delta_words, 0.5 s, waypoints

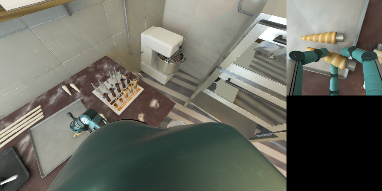R -406 693 149, -27 96 10, 89 21 41, 34, tips 0 -24 150, 22 12 151, -23 13 151. Base. Camera 1534, 0 86 50, 100 0 0

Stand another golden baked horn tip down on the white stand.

R right 47 up 80 away 138 tipaway 32 cw 7 tipright 11 close 15t500501500i493498498m510495496 B500500500
